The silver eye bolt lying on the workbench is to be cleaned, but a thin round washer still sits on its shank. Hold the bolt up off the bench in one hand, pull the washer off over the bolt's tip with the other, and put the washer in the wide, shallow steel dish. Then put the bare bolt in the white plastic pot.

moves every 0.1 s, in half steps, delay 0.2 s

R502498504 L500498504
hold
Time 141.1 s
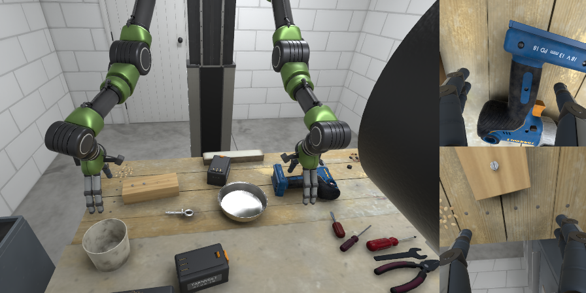C532 R415627383500600500513500401126t500425646i512574647m488574647e431543446 L569628396500600500487500599126t500575645i512426647m488426647e561541459

hold
R500496502
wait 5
Rt500501500i500499500m500499500 L502498504498500500500t500499500i500501500m500501500
R500496500494500502500t500509500i500491500m500491500 L502504506492500500500t500491500i500509500m500509500
R500492496490500502500t500512500i500488500m500488500 L500510510484500498500t500488500i500512500m500512500
R498486490482500504500t500511500i500489500m500489500 L500506516472500497500t500489500i500511500m500511500
R498476486476500506500t500510499i500490499m500490499 L498492522462500495500t500489500i500511500m500511500
R496470486472500507500t500511500i500489500m500489500 L498470522456500495500t500489500i500511500m500511500
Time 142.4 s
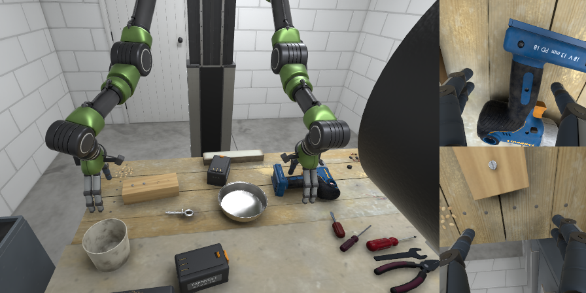C532 R414627382499600498513498401116t500432646i512566647m488566647e432545448 L569629396500600496487504599117t500568646i512434647m488434647e560545463

R498464488470500507500t500511500i500489500m500489500 L498452520454502493500t500489500i500511500m500511500
R498460490470500507500t500512500i500488500m500488500 L500438514456508493500t500489500i500511500m500511500
R498456492470500507500t500511500i500489500m500489500 L500432508462516493500t500489498i500511497m500511497
R498452494470500507500t500511500i500489500m500489500 L502434504470526491500t500489494i500511493m500511493
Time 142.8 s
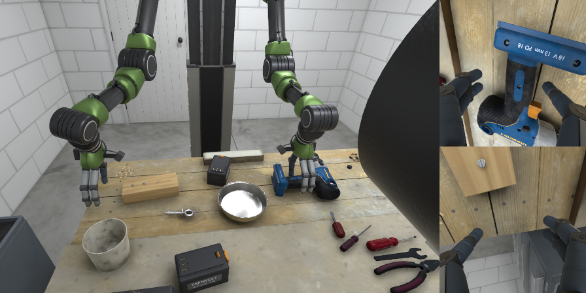C532 R414623379496598482514483402091t500445646i512553647m488553647e433552456 L569625398503596473487528595091t500555646i512447647m488447647e558559483

R500450498470498505500t500511500i500488500m500488500 L500440504476534490500t500488489i500512488m500512488
R500450502470494505500t500512500i500488500m500488500 L498444502480540488500t500487485i500512486m500512486
R500452506472490505500t500503500i500498500m500498500 L492444502482542488500t500489489i500511490m500511490
R502452506472488505500t500515497i500489498m500489498 L482446498486542488500t500490494i500510495m500510495
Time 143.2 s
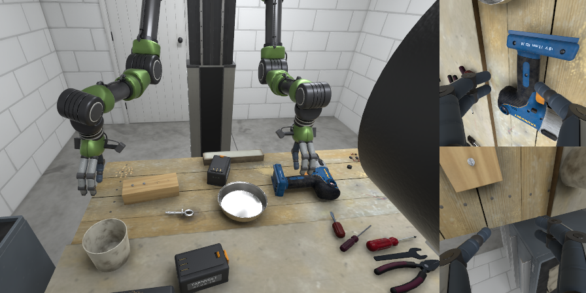C532 R413615377492593465515466407065t500458646i512540647m488540647e435558466 L569614399503588453502547589063t500541641i512461641m488461641e556564495

R502454506474486505500t500502500i500499500m500499500 L472452495488542488500t500496499i500503499m500503499
R504456506474484505500t500514497i500488498m500488498 L462458489492544488500t500496499i500503499m500503499
R506456506474484505500t500498501i500500501m500500501 L454464487494546488500t500493497i500505498m500505498
R510456504474484505500 L450470483496546488500t500486493i500510496m500510496
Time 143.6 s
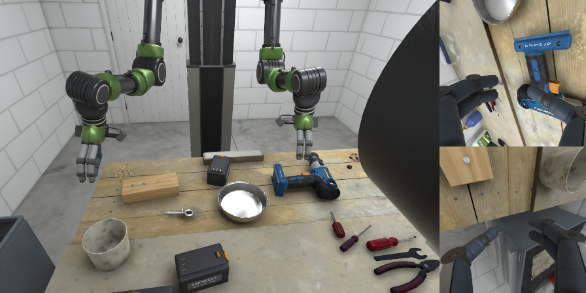C532 R414606377492586449522452415043t500470645i512531646m488531646e436562475 L566604398496584446527553580038t500528630i512473631m488473631e555565499

R512456504474484505500i500503501m500503501 L446474483496544488500t500497499i500502500m500502500
R512456506474484505500 L444478483496544488500t500504502i500498501m500498501
R512456506474484505500 L442482485498544488500
R512456506474486505500 L442484485498546488500
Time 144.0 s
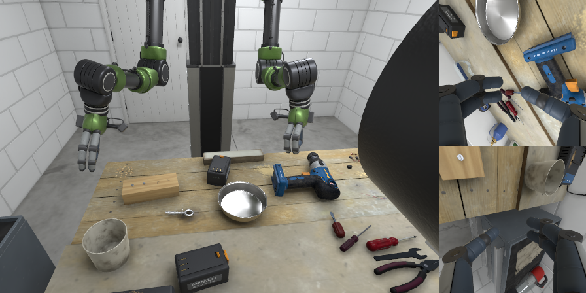C532 R415598377495576436532440427043t500469645i512530647m488530647e438565483 L557599395487583446552552567022t500519626i512479628m488479628e553565498

R514458506474486505500 L442484483498546488500
R514458504472486505500 L442484483498546488500
R514458504472484505500 L442484483498544488500
R514458506474484505500 L444486483498544488500
